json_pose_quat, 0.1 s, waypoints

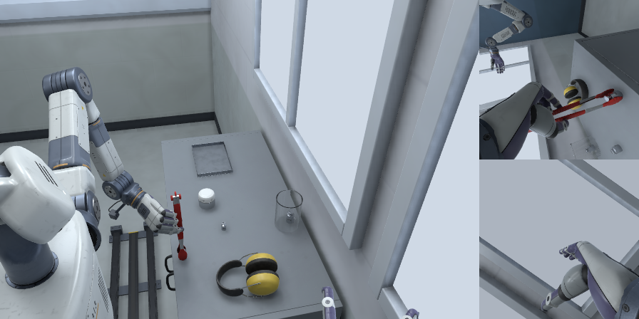R 543 -202 1443, 59 79 17, 78 -61 12, 96, tips 15 -12 123, 21 106 124, 4 106 125, -13 107 122, -28 104 102. L 300 401 1056, 85 5 -53, -6 100 0, 11, tips 15 -26 124, 16 -60 125, 7 -43 71, -10 -41 63, -21 -40 57. Base. Camera 290 -492 1953, 18 79 -59, 98 -22 0
{"right": {"position": [0.543, -0.202, 1.443], "rotation": [0.300, -0.556, -0.323, -0.705], "gripper": 0.096, "thumb": [0.015, -0.012, 0.123], "index": [0.021, 0.106, 0.124], "middle": [0.004, 0.106, 0.125], "ring": [-0.013, 0.107, 0.122], "little": [-0.028, 0.104, 0.102]}, "left": {"position": [0.300, 0.401, 1.056], "rotation": [0.485, -0.025, 0.874, 0.017], "gripper": 0.011, "thumb": [0.015, -0.026, 0.124], "index": [0.016, -0.060, 0.125], "middle": [0.007, -0.043, 0.071], "ring": [-0.010, -0.041, 0.063], "little": [-0.021, -0.040, 0.057]}, "base": [0.000, 0.000, 0.000]}

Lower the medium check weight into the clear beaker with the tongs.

{"left": {"position": [0.300, 0.401, 1.058], "gripper": 0.001, "thumb": [0.016, -0.043, 0.120], "index": [0.018, -0.044, 0.119], "middle": [0.007, -0.043, 0.068], "ring": [-0.010, -0.041, 0.060], "little": [-0.021, -0.040, 0.056]}}
